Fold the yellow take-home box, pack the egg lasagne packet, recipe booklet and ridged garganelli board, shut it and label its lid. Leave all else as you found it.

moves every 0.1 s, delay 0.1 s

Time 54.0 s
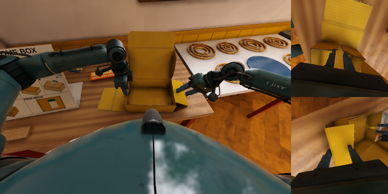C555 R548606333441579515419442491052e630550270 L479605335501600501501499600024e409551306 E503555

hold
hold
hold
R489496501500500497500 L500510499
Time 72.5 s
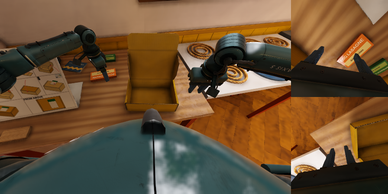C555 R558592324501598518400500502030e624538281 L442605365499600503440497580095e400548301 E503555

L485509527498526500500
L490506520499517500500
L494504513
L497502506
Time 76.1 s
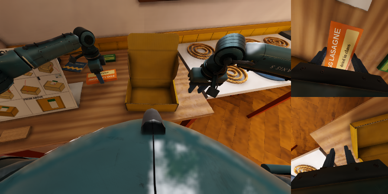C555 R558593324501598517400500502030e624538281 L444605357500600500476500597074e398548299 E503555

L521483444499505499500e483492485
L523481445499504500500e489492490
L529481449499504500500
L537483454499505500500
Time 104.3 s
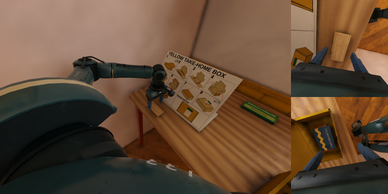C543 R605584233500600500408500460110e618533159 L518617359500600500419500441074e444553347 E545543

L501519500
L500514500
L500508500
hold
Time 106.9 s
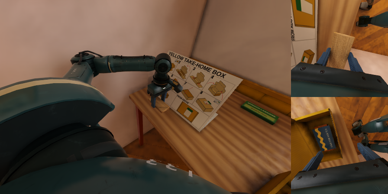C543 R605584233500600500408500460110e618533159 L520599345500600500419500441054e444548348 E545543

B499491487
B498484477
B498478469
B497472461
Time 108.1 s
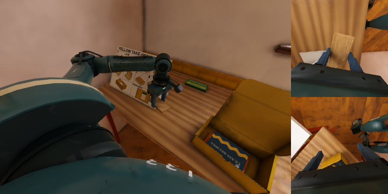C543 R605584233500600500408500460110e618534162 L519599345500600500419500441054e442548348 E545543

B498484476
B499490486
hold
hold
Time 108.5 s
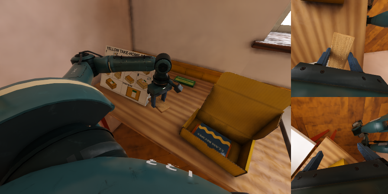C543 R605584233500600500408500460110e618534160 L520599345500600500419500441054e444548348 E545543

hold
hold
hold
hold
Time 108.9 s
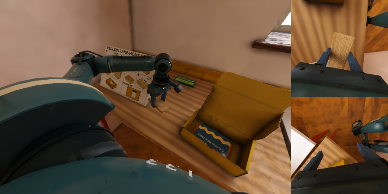C543 R605584233500600500408500460110e618533159 L520599345500600500419500441054e444548348 E545543

hold
L515498485500506500500
L531497470500511500500
L541497462500514500500
L542497460500514500500
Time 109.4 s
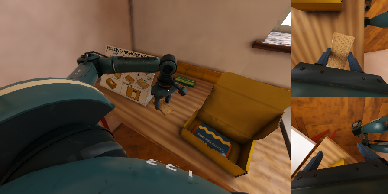C543 R605584233500600500408500460110e618533159 L526598339500600500415500448054e452550349 E545543

L543498459500514500500
L544499458500513500500e558502497
L545501459500513499500
L547501462500514499500
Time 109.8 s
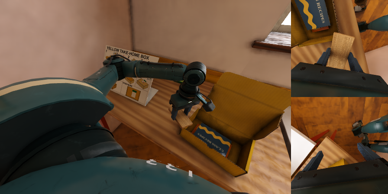C543 R605584233500600500408500460110e618533159 L544598322499600500406499466054e475552350 E545543

L551503472500514499500
L554504482500513500500
L553507492500513500500
L549511499500513499500
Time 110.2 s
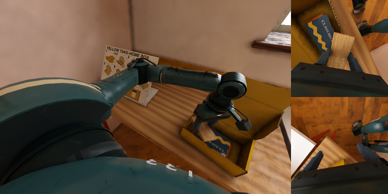C543 R605584233500600500408500460110e618533159 L566599310499600500401499485054e499553343 E545543

L536521502500509498500
L522531502500504499500e513508489
L509534502e505513493
L503531501e500514496
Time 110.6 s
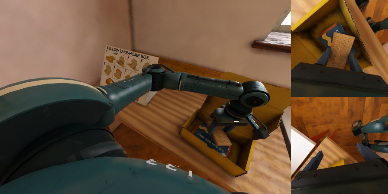C543 R605584233500600500408500460110e618533159 L581607310500600500400500499054e511555336 E545543

L500524501
L499516501500500500511
L499508501
hold
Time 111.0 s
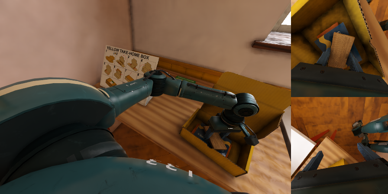C543 R605584233500600500408500460110e618533159 L582617310500600500400500499058e511560335 E545543

hold
hold
L500500500
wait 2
E492499
E470497
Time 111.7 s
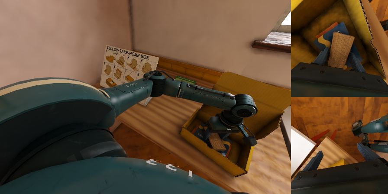C543 R605584233500600500408500460110e618533159 L582618310500600500400500499065e511560335 E545543

E437493
E404489
E378486
E366485
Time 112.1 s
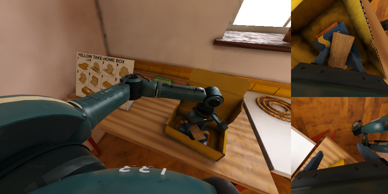C541 R601584259500600500422500437110e633534192 L558619328500600500404500472065e483561332 E530541

E370485
E389487
E420491
hold
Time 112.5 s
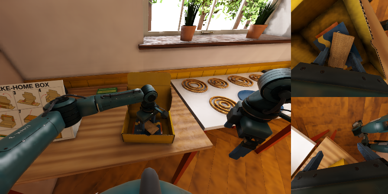C538 R573586304500600500465500406110e635535262 L501620341500600500432500427065e434562307 E499538

hold
hold
hold
hold
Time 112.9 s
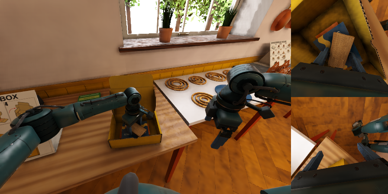C537 R564586311500600500476500403110e630535276 L489620339500600500440500420065e426562298 E493537

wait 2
R495502502501483502460 L500479500
R491504504502466504460 L499457500
R489504505502459505460 L496445499
R488504505503459505460 L492444497e490472502
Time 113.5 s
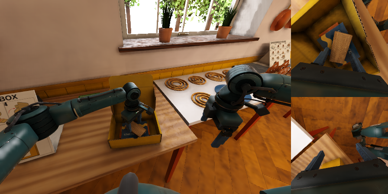C537 R562587311497600501499501400097e630536276 L489611339500600500440500420065e425559299 E493537

R488504505504459505460 L489443497499498498500e487471500
R488504506505459505460 L486442498498494496500
R488505506506459505460 L486443502495488492500
R487505506507459505460 L487444507493483488475e485473496
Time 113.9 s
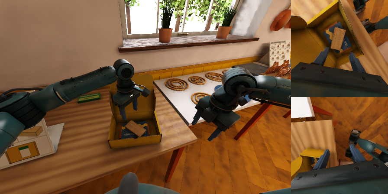C537 R557589314489599501556507417061e629537278 L484587338503600499443501418065e420547299 E493537

R487505505508459505460 L488445512493481486500e487470495
R487504505508460504460 L489446516493480485500
R487505506509460504466 L491451520493480485500
R487505507510460504500e499500503 L492455525493480486500
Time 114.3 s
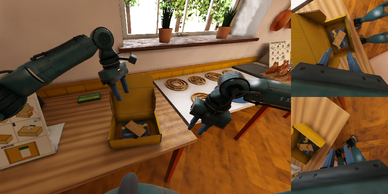C537 R552591316481598503591519464025e629538280 L479564343523597493467502406045e415537297 E493537

R487505506511460504500e499499503 L493464529493480486500
R487504506512460504500 L493472531493480486500
R487505506513460503500 L493488531493480486500
R487505506514461503500 L493501530493481487500
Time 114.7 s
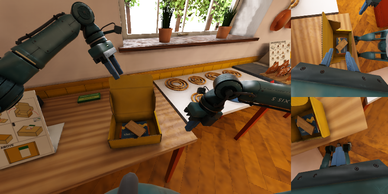C537 R546593318473596504594526524000e627538281 L476547354546589494496495400040e418531298 E493537

R487504506514461503500 L493508524496487491500
R487504506515461503500 L494507517499494496500
R487505505516462503500 L497505508
R488504505516462503500e498502504 L499502503500500500500
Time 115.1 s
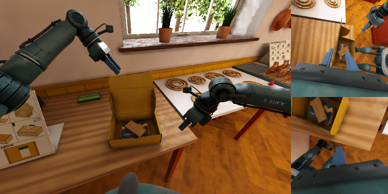C537 R540595321466594506563518576000e626540284 L473549364558581498514488402040e420533299 E493537

R488504505517462503500e498501504
R488504505518462503500e498502503
R488504505519463502500e498504503
R488503505520464502500e498504503
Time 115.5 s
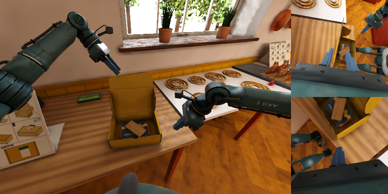C537 R535597323458590507512498599000e625541285 L472549365558581498514488402040e421533299 E493537

R489504505520464502500e498503503
R490504505521464502500
R490503505522464502500
R490503505523465501500
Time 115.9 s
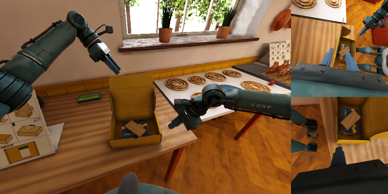C537 R530598325450586509462469587000e624543287 L472549365558581498514488402040e421533299 E493537

R490502504523466501500
R491502504524466501500
R492502504525466501500
R493502503525467500500
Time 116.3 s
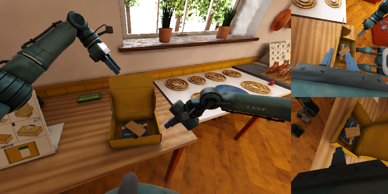C537 R526599327444582510428445543000e623545287 L472549365558581498514488402040e421533299 E493537

R493502503526468500500
R494502503525470500500e500501500
R495502503517479500500
R495501502508490500500
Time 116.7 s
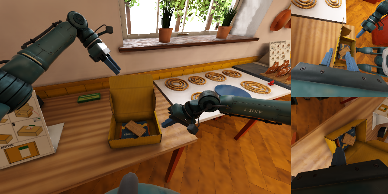C537 R523600328438577512422439485000e623547287 L472549365558581498514488402040e421533299 E493537

R496501501
R497501501
hold
hold
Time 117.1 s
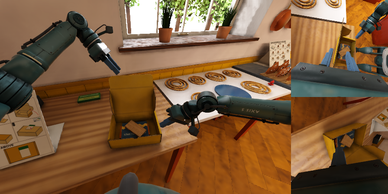C537 R521600329436576512424441473000e622547289 L472549365558581498514488402040e421533299 E493537

hold
R500508500 L509511501500500500467
R499516501 L517522501499500500500
R498521501 L521529501498500500500
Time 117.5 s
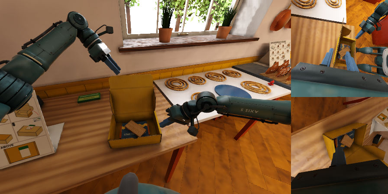C537 R521602329437576512424441474000e622548289 L473550365558581498514488402034e421534300 E493537

R498519502 L520526502498499499500
R499515501 L517522501e505508503
R499509500 L512516500e501507501
R501509500 L507509498508500501500e486508495
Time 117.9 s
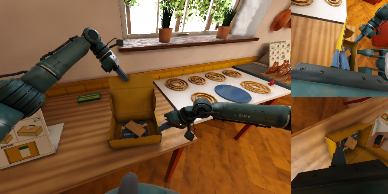C537 R520609329436576512424440473000e621551290 L482562366559581496514485402004e424540301 E493537

R501509500500499499500 L503504495517500503500e470511489
L500501491525500504500
L500502489529499504500
L500505488534499505500
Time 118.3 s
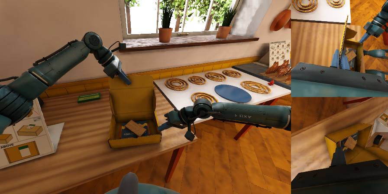C537 R520608330435575512425440472000e621551290 L484563364556582514514507401005e414543297 E493537

L500508487539500506500
L500511487540500506500
L501511488539500505500
L501511490538500505500
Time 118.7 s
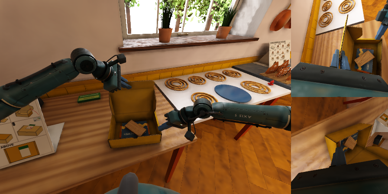C537 R520608330435575512425440472000e621551290 L485564357549567556512558420006e398550287 E493537

L502511491538500505500e492550476
L502511492537500504500e503567472
L501511494536500504500e511577464
L500511496536499505500e518575457
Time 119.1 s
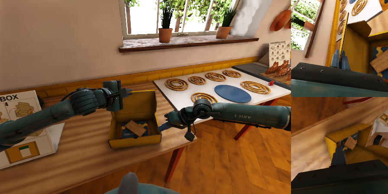C537 R520609330435575512425440472000e621551290 L486568352547531583505592462005e394569276 E493537

L500511497535499505500e526571451
L500511498532499504500e533564450
L500509500519499502500e525540467
Le512515487
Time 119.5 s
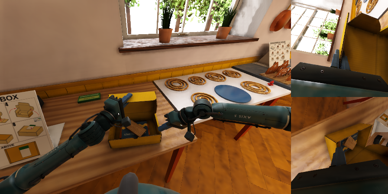C537 R520609330435575512425440472000e621551290 L486571350546491588499599511005e403598258 E493537

L499504504
hold
R500501501500500500500 L500501501500500500500
hold
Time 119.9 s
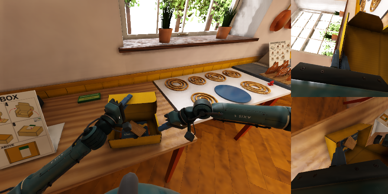C537 R520609330435575512425440472000e621551290 L486572349546486588498599517005e406601255 E493537

hold
hold
hold
R500506501499500499500 L499506504508499501500
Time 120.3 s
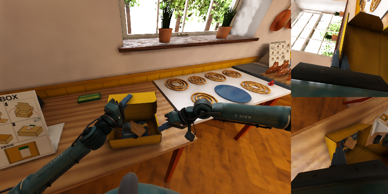C537 R520609329435575512425440472000e621551290 L486571349546486587498599517004e406601254 E493537

R500510501499500498500 L499511505514498502535e537532471
R500510501 L498511506506498502500
R500510501 L498504507493499499500
L496495510479500497500
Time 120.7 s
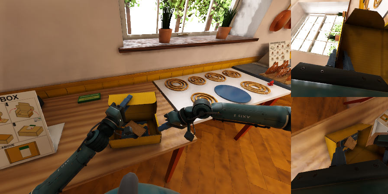C537 R520609330435575512425440472000e621551291 L486574350545478586496596526025e413608248 E493537

L494493509468500495500
L490490503463499496500
L487486492462500496500
L484479485462501495490
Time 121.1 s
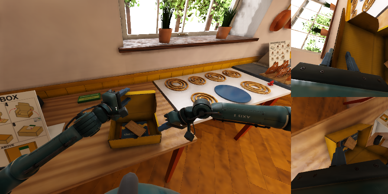C537 R520609330435575512425440472000e621551291 L483569351544515588503598482040e400590264 E493537

L481471482463500495500e486454524
L482467486468503498461e495461523
L488468505482513507500e501465522
L494473526496524514500
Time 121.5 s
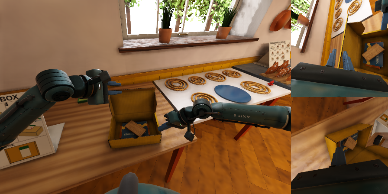C537 R520609330435575512425440472000e621551291 L475557345548552571505579438017e393571275 E493537

L495481539503529517500
L495493543504530518500
L494507543504530518500
L494521538505530518500
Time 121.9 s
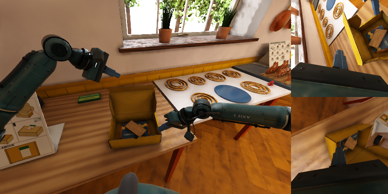C537 R520609330435575512425440472000e621551291 L473551361558565550461576448000e398559285 E493537

L495536526505530518500
L496546515505529519500
L496552505505529519500
L497548498505527517500
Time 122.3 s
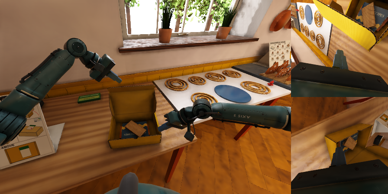C537 R520609330435575511425440472000e621551290 L471566370556578529425562478000e408555293 E493537

L499532492503516510500
L502514486
L503503473
L506501462499500499500
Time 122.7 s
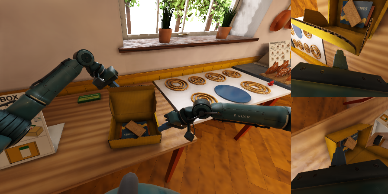C537 R520609330435575511425440472000e621551290 L471577365551584521415553496000e410558293 E493537

L509510461497501497500
L511520465495501494500e484518483
L512528472494501493500
R501507498499501497500 L511531477494501493500
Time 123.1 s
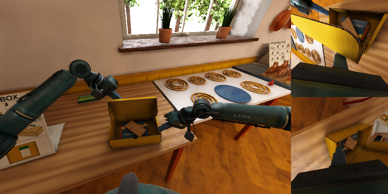C537 R520609330435575511425440472000e621551290 L475582349555581518418557494000e402564286 E493537

R505497486497501491500 L510533482495501493500
R508487470494501486540 L508531487496500494500
R504481459494501484540 L504519493497500496500
R498483453494501483540 L502508498
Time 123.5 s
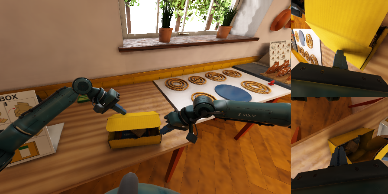C537 R522605321446584508417449476008e621548290 L479594342563577512424564491000e399573279 E493537

R488486454494501483540e477486528
R478488460494501483540e460484541 L501502501e501500500
R468493473494501483540e442485549 Le500499500
R461497485494501484540
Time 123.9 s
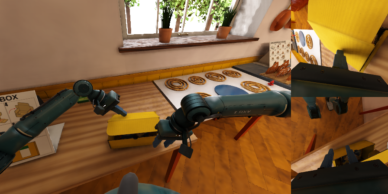C537 R516600303468595501407469481044e611543301 L479595342563576512424564491000e399574278 E493537

R460498492494501484540
R463498494494501484540
R468499494494501484534
R475499495495501486500
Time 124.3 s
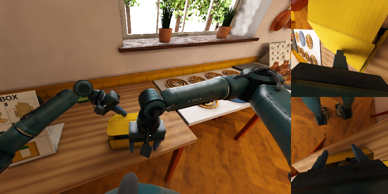C537 R500599300492599493402491485080e581538317 L479595342564576512424565491000e399574278 E493537

R486499497497501492500
hold
hold
hold
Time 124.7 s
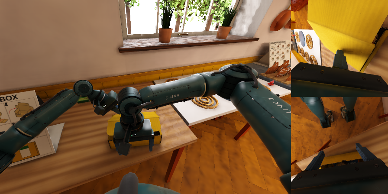C537 R495599299502599490401501486100e567537320 L479595342563576512424564491000e399574278 E493537

R499508500 L501506495
R498515500500501500500 L502511491500501500500
R499519501 L502514489
R499519504 L501513491
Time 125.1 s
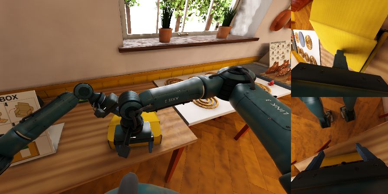C537 R494603299502599490401500487100e566539320 L479597339564576511424565491000e399575277 E493537

R499517509 L501509495
R499514513 L500504498
R499512512 L500500500
R499510510
